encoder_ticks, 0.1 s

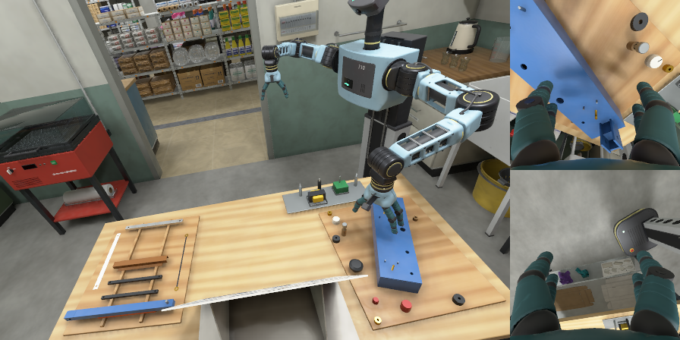R joints 114 87 -101 125 -81 100 69, 362 -340 239, 0 0 -100, -87 50 0, 112, tips 19 -66 131, 19 66 131, -19 66 131, -19 -66 131. L joints 92 82 -103 88 -88 83 -66, 424 493 106, -7 -2 -100, 31 -95 0, 112, tips 18 66 131, 19 -66 131, -19 -66 131, -19 66 131. Torso joints 720. Base. Camera 925 904 770, -23 -77 -60, -91 39 -14
3350,3035,901,3475,1129,3189,2837,112,19,-66,131,19,66,131,-19,66,131,-19,-66,131,3093,2976,877,3049,1052,2989,1297,112,18,66,131,19,-66,131,-19,-66,131,-19,66,131,720,0,0,2048

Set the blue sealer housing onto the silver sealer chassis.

3350,3034,901,3475,1129,3189,2837,112,19,-66,131,19,66,131,-19,66,131,-19,-66,131,3079,3021,881,3031,1046,2953,1456,112,18,66,131,19,-66,131,-19,-66,131,-19,66,131,720,0,0,2048
